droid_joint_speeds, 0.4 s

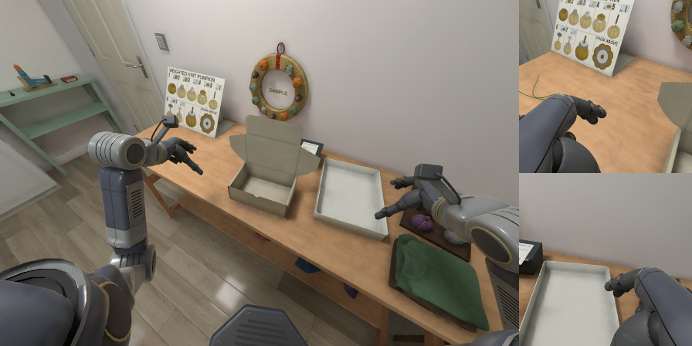R joints 78 56 -54 137 47 -100 69, 411 -286 1037, 35 28 -89, 80 -58 13, 96, tips 15 -12 123, 23 106 124, 6 106 125, -10 40 66, -21 39 60. L joints 43 42 -26 117 31 -102 50, 508 268 1025, 31 -45 -84, -84 -55 -2, 96, tips 15 12 123, 23 -106 124, 6 -106 125, -10 -40 66, -21 -39 60. Torso joints 535. Base. Camera 114 9 1398, 69 9 -72, 12 -99 0

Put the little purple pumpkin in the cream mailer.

[0.04, -0.03, 0.00, -0.02, 0.02, 0.04, -0.07, 0.03, 0.000, 0.017, 0.002, 0.000, -0.028, 0.003, 0.000, -0.017, 0.000, 0.000, 0.000, 0.000, 0.000, 0.000, 0.000, 0.03, -0.03, 0.02, -0.01, 0.05, 0.05, -0.06, 0.03, 0.000, -0.017, 0.002, 0.000, 0.028, 0.003, 0.000, 0.018, 0.000, 0.000, 0.000, 0.000, 0.000, 0.000, 0.000, 0.000, 0.001, -0.001, 0.000]
